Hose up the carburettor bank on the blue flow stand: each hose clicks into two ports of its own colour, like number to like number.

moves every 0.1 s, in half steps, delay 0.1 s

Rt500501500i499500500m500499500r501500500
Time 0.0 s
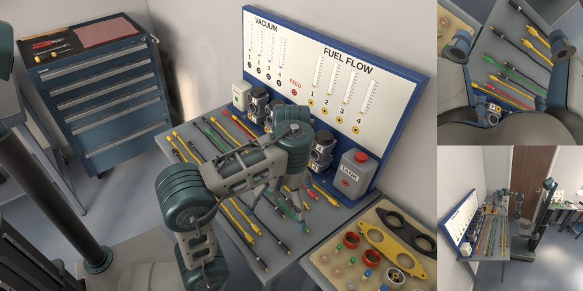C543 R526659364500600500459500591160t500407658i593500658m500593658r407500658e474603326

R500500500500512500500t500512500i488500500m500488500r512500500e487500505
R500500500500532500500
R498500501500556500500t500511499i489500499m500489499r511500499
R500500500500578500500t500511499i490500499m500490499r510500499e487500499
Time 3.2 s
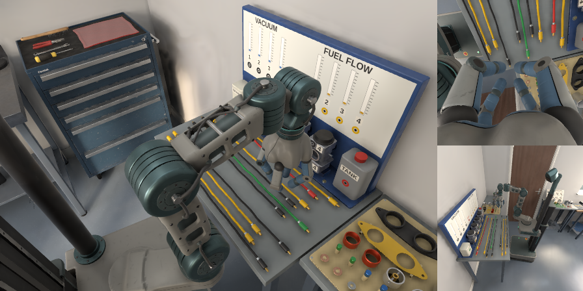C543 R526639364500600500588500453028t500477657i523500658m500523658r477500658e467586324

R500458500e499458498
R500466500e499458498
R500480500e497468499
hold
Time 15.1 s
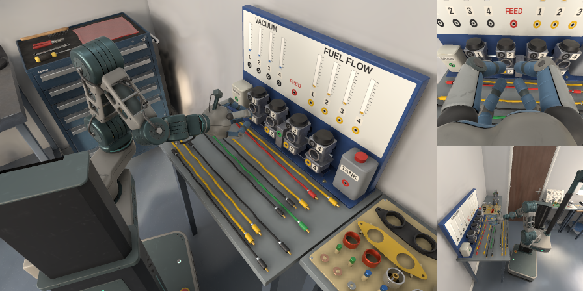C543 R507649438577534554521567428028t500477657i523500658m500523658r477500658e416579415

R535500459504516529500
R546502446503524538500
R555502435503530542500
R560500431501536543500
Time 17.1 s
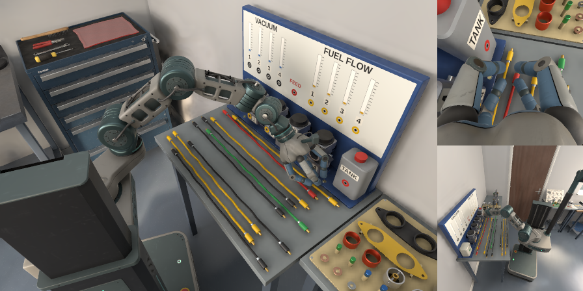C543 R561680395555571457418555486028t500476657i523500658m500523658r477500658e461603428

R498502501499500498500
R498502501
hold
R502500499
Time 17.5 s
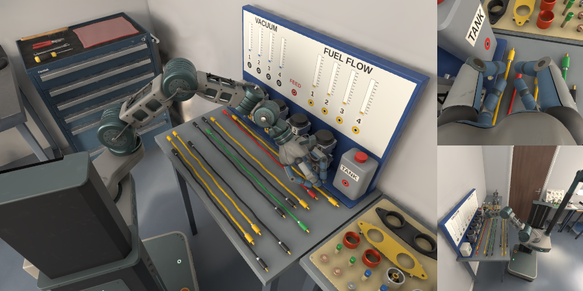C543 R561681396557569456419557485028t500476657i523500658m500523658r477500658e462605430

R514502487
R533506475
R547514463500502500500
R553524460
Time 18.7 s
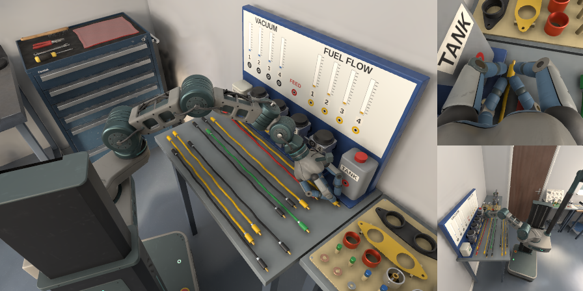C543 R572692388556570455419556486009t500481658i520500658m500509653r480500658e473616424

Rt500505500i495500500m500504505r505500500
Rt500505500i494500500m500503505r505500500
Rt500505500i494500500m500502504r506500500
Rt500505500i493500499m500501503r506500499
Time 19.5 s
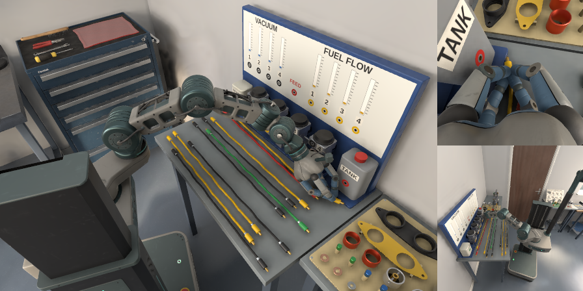C543 R572692388556569455419557486000t500490659i514500660m500505657r486500660e473616424

Rt500508498i488500497m500504501r511500497
Rt500510495i483500492m500493497r515500493
Ri483500491m500492497r516500492
Rt500510495i483500491m500491497
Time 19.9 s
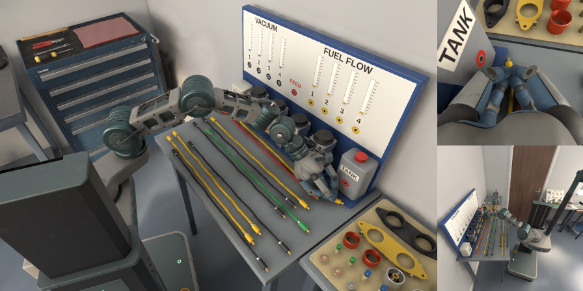C543 R573692388556569455419557486000t500492660i512500662m500506656r487500661e473616424

Rt500510495r516500492
hold
R498510496
hold
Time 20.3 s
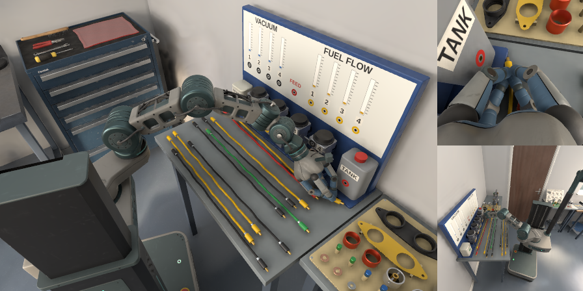C543 R573692388557569455419557486000t500493659i512500662m500505657r487500661e473616424

hold
Rt500504497i489500493m500498498r511500494
Rt500493498i501500495m500509500r499500496
Rt500484499i510500496m500517500r491500496
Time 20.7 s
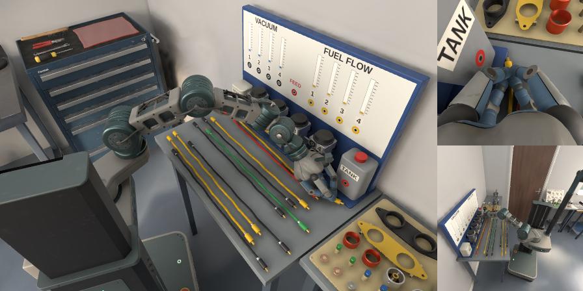C543 R573692388557569455419557486000t500492659i513500662m500505657r487500661e473616424

Rt500485499i510500497m500519501r489500497
Rm500522504r490500498
Rm500523506r495500500
Rm500524507
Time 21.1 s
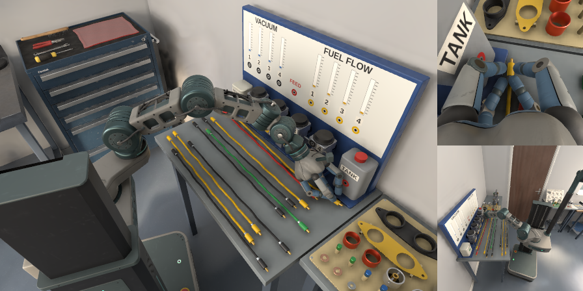C543 R573691388556569455419557486014t500477657i522500658m500510652r479500657e473616424

R494516502m500526507r498500501
R486496508m500526508
R476472515500498500500m500527508
R467454514503484497500m500523506
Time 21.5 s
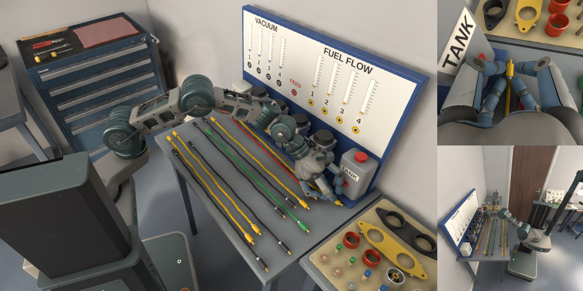C543 R572690388556570455418556486025t500476657i523500658m500520654r476500657e473614424

R464450507508468492500m500505502
R463466494508464492500m500489498r500500501
R473486492508470494500m500484497r501500500
R488496497505482496500r501500500
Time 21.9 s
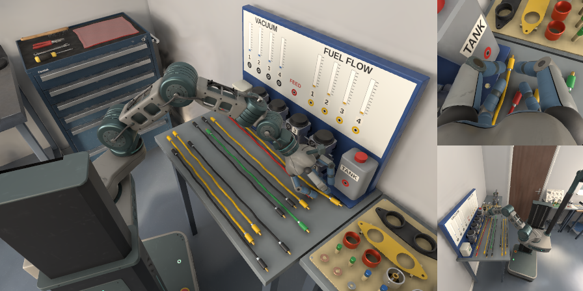C543 R565682389565569468424559473042t500476657i523500658m500537660r476500658e461602420

R495498498m500493499
R498500501500498500500
Rm500498500
hold
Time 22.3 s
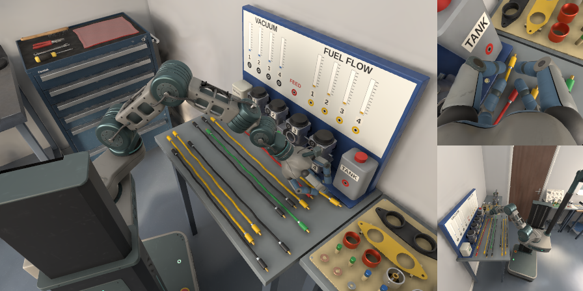C543 R564681389568569475427561468029t500476657i523500658m500524658r476500658e458600417

hold
hold
hold
hold
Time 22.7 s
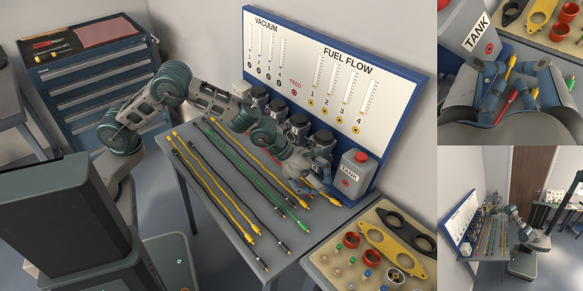C543 R564681389568569475427561468028t500476657i523500658m500523658r476500658e458600417

hold
hold
hold
hold
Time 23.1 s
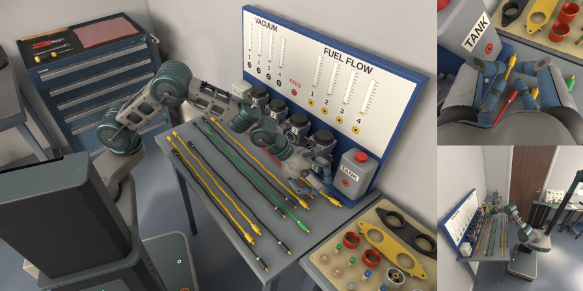C543 R564681389568569475427561468028t500476657i523500658m500523658r476500658e459600417

hold
R521506493498502501500
R542512487494504502500
R549522483493504505500
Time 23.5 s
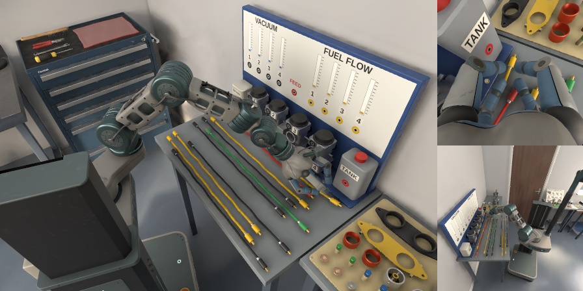C543 R565682389568569475427561468028t500476657i523500658m500523658r476500658e460601417

R542526487
R527528491496502502500
R513532495
R504534500
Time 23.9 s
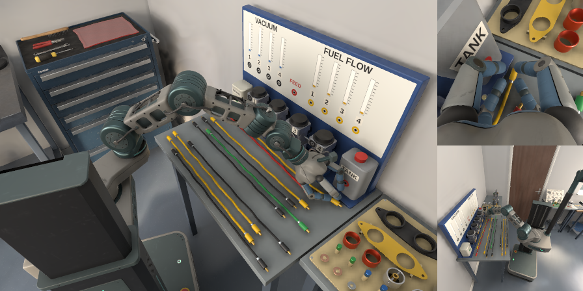C543 R574687386565570471425557468028t500476657i523500658m500523658r476500658e469608416

R498532501
R493520503498500501500
R488512507497500503500r498500501
R491508508497500503500m500505502
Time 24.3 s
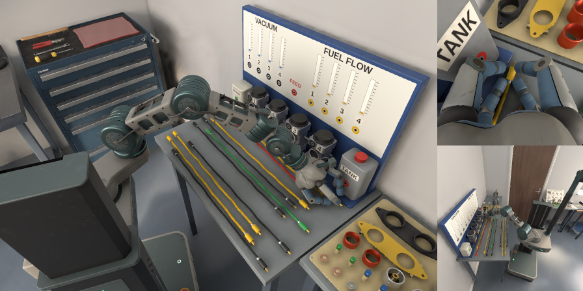C543 R574692386566569470425557468024t500476657i523500658m500519656r478500657e470611416

Rm500506502r496500501
R496508502m500507502
Rt500505500i495500500m500505502r502500501
Rm500504502
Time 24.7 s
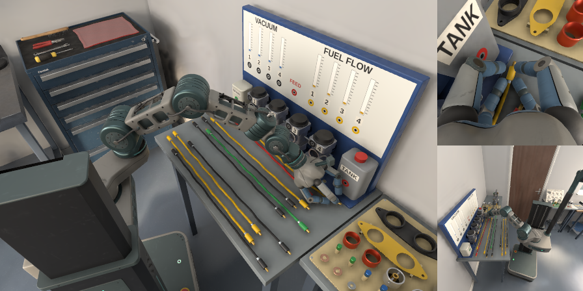C543 R573692386565569468424556467024t500476657i523500658m500519656r479500656e470611417

Rt500505500i495500500r503500501
Rt500505500i495500500r504500500
Rt500505500i495500500r505500500
Rt500505500i495500500r505500500
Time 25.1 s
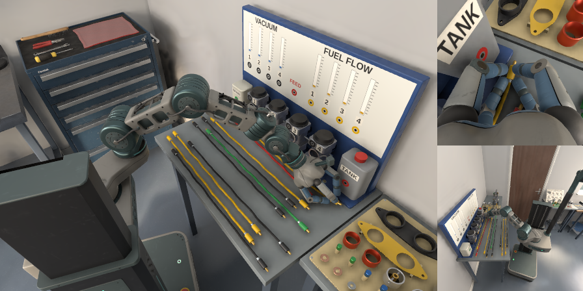C543 R573692386565569469424556467018t500482657i518500658m500519656r481500658e470611417

Rt500505500i494500500r501500500
Rt500505500i494500500
Rt500505500i494500500
Rt500506500i494500500
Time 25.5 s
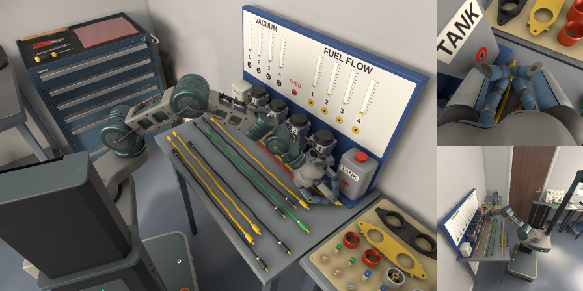C543 R573692386565569468424556467011t500488658i512500658m500518656r483500658e470611417

Rt500506500i493500499r499500500
Rt500508499i496500498
Rt500508496i489500495m500498500r506500497
Rt500510495i486500493m500495499r510500496
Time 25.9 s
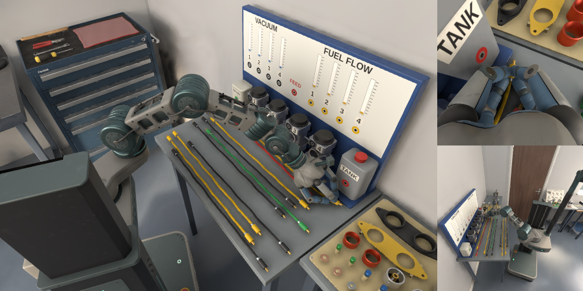C543 R573692386565569468424556467009t500491660i511500660m500518656r483500658e470611417

Rt500509494i485500493r510500496
Rm500496499
Rt500509495
hold
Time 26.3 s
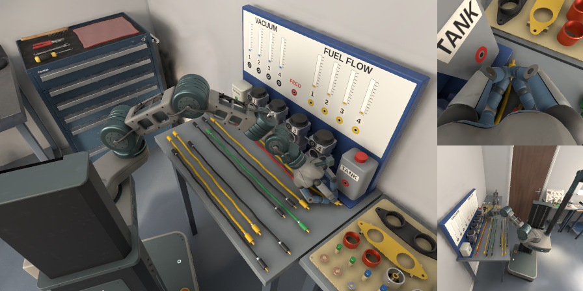C543 R573693386565569468424556467006t500491659i510500660m500517656r485500657e470611417

hold
R500506500t500507496i488500494r507500497
Rt500499497i497500496m500500499r502500498
R502508499t500490498i507500497m500504501r496500499
R501508497t500499500i498500498m500504502r499500500
Rt500505500i498500499m500505502r499500501
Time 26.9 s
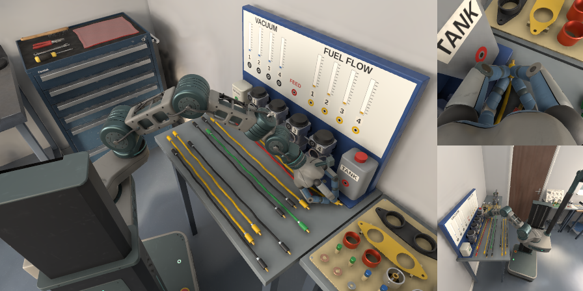C543 R573693386565569468424556467012t500486657i513500658m500517655r484500656e470611417

Rt500505500i499500500r498500501
Rt500507499
Rt500507499
Rt500507499
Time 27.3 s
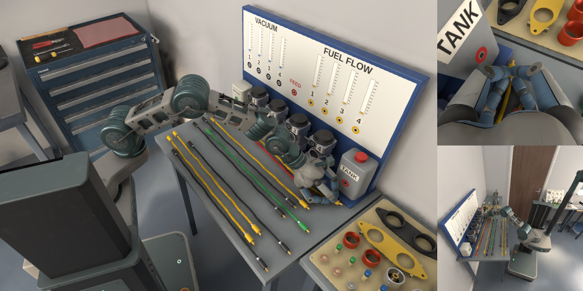C543 R573693386565569469424556467008t500491659i513500658m500517655r484500657e470611417

Rt500505498i498500499m500504502r499500500
Rt500508495i489500495m500496499r507500497
Rt500508495
hold
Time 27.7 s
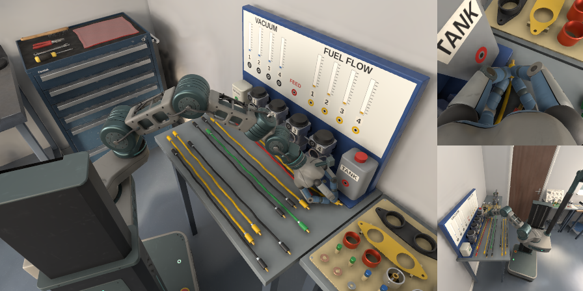C543 R573693386565569469424556467005t500492659i512500658m500517655r485500656e470611417

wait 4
R501504497t500506497i493500496m500498500r505500498
R501502497t500502499i494500500m500506503r497500501
hold
Rr498500501
R499504498i491500498
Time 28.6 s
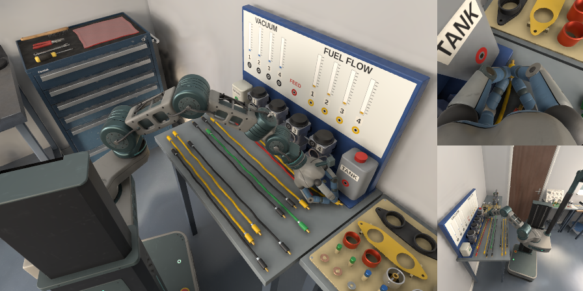C543 R573693386565569469424556467007t500491659i512500659m500518655r483500657e470611417

Rt500509495i487500493m500496498r507500497
Ri487500493
Rm500496499
Ri487500493
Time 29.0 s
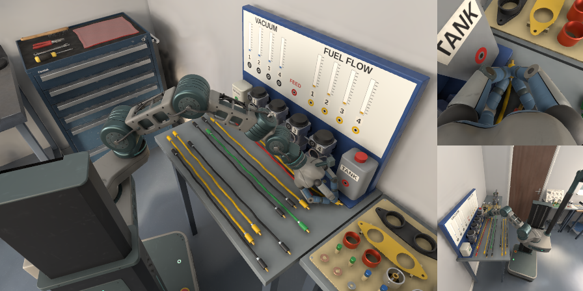C543 R573693386565569469424556467006t500492659i511500660m500517655r484500657e470611417

hold
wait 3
R500476500
R499446498
R497420499
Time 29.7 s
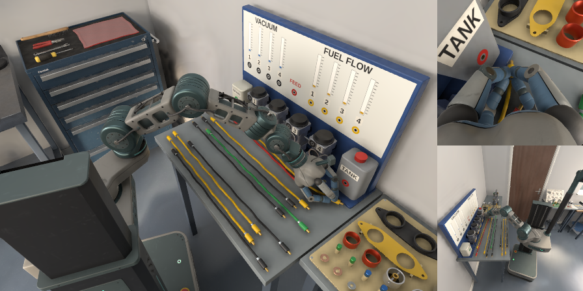C543 R573690386565569469424556467006t500492659i511500659m500516655r484500657e470610417

R493408499500498500500
R480402500501494502500
R464402498502492504500
R451404497500490504500
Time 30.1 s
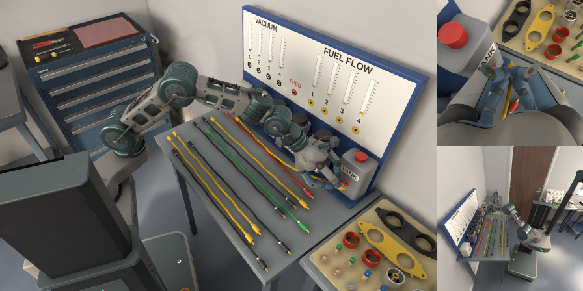C543 R570670386565570471425555465006t500492659i511500659m500516656r484500657e463601417

R444406500500486504500
R439408504501482506500
R436412514501478508500
R436424534501468508500
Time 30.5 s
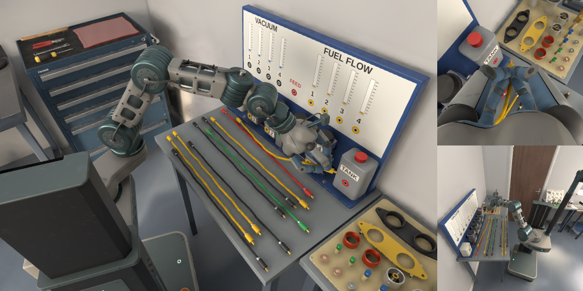C543 R556648387566572479428552455006t500492659i511500659m500517656r484500657e445586416

R438438554501460508500
R444458574501452506500
R451476590502446506500
R454488598503442501500
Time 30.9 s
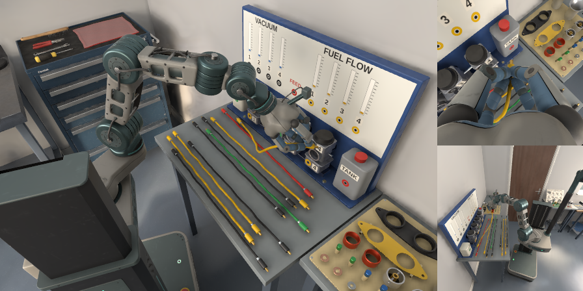C543 R545639399566575498441550436006t500492659i511500659m500517656r484500657e434580417

R457494599501442497500
R463496603501442493500
R476500602502444488500
R506510595503448486500
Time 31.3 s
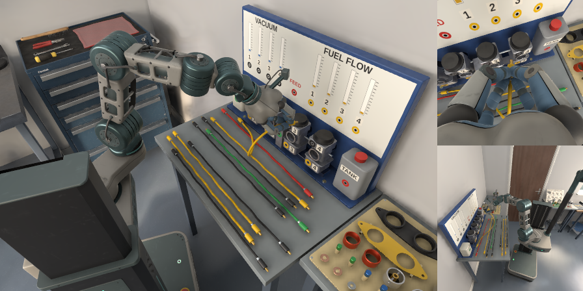C543 R537637421564573525473551418006t500492659i511500659m500517656r484500657e427578418

R537522588505454485500
R563530571505464487500
R568528554503476488500e576538485
R559522538501486493500
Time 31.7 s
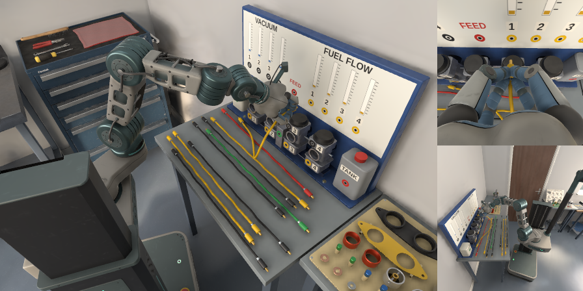C543 R546642439561565545505554416006t500492658i511500660m500517656r484500657e440583415

R546514531500494496500
R529508516501498497500
hold
hold
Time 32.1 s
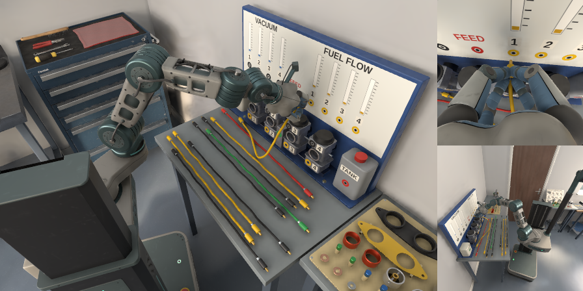C543 R553644443560564547508554416006t500492658i511500660m500517656r484500657e446586415

hold
hold
hold
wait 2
R509498505499506503500
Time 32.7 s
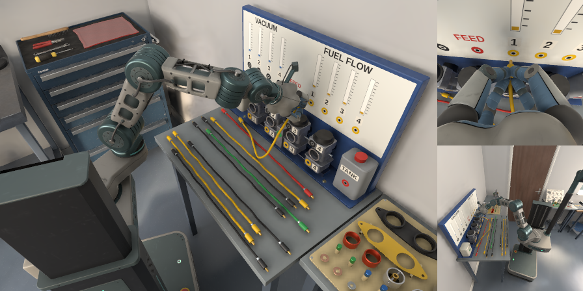C543 R552644443560564548509554416006t500492658i511500660m500517656r484500657e446587415

R517496510499512503500
R519496514499510503500
R515498511
R517500508
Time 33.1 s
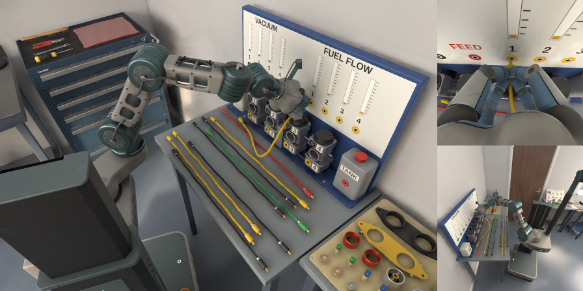C543 R556643445562565543503554416006t500492658i511500660m500517656r484500657e447587417

R514502512
R508498509
R506498508
hold
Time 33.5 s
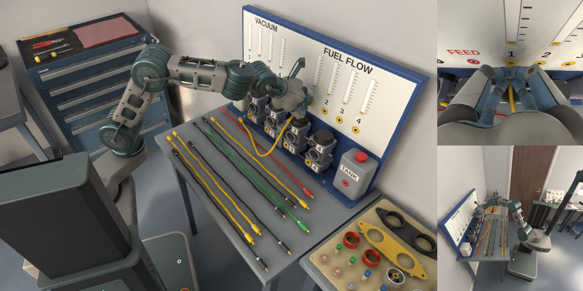C543 R557643446562566543502553415006t500492658i511500660m500517656r484500657e449588417

hold
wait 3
R511502511
R520502516
R524502520
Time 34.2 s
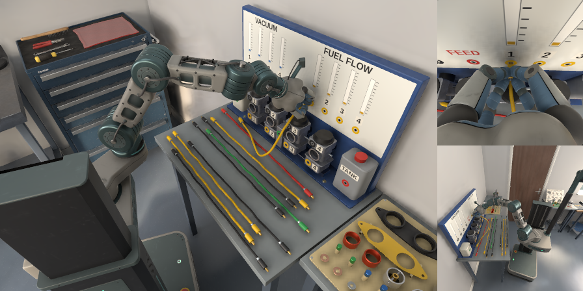C543 R558643446562566543502553415006t500492658i511500660m500517656r484500657e449588417

R527502523
R522504521
Rt500509496i487500493m500493497r507500497
Rt500510495i486500492m500492496r508500496
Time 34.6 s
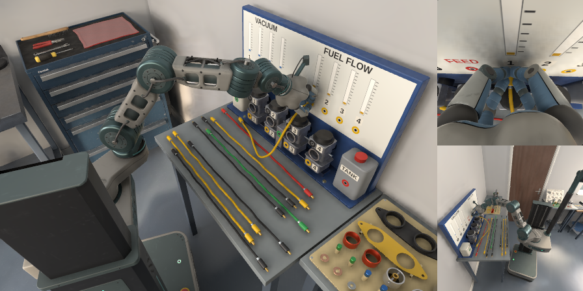C543 R561643448562566543502553415009t500492659i510500659m500519657r485500656e452589418

Rt500511495i485500492m500491496r509500496
Rt500512494i484500491m500490495r510500495
Ri483500491m500489495
R502502506t500504496i491500494m500493497r506500497
R498500501t500492498i505500497m500499500r498500500
R497500499t500484499i514500499m500505502r492500502
